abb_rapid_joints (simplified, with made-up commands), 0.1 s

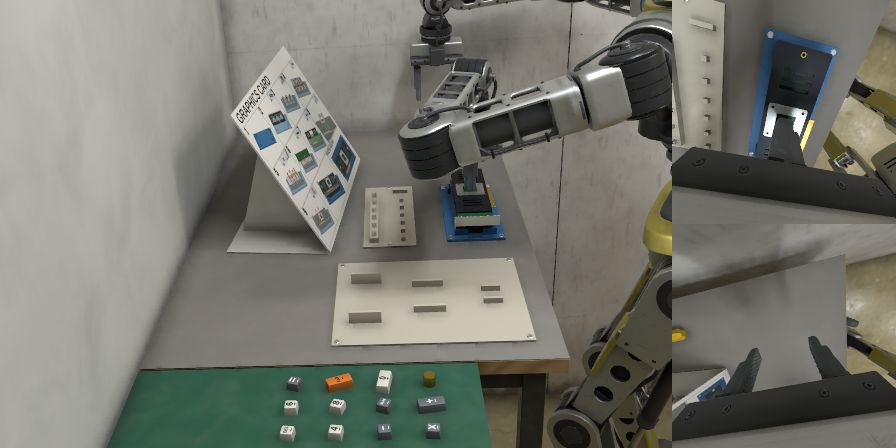R joints 94 32 -98 67 -85 85 -83, 560 -214 121, 0 0 -100, -88 -48 0, 67. L joints 71 32 -83 116 -106 94 21, 357 79 63, 0 0 -100, -88 -48 0, 0. Torso joints 434. Base. Camera -186 1391 722, 48 -75 -46, -86 -51 -7
T_ROB_R: MoveAbsJ [93.6,31.9,-98.3,67.4,-84.7,85.1,-83.4], v10, fine, tool0;
T_ROB_R: g_MoveTo 66.6;
T_ROB_L: MoveAbsJ [71.0,31.7,-82.6,116.0,-105.8,94.5,21.1], v10, fine, tool0;
T_ROB_L: g_MoveTo 0.0;
Set_torso [434.3];
Set_base [0.0,0.0,0.0];

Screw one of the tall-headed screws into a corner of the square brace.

T_ROB_L: MoveAbsJ [71.7,31.4,-82.3,116.0,-104.8,95.5,20.9], v40, fine, tool0;
Set_base [-0.1,0.0,0.0];
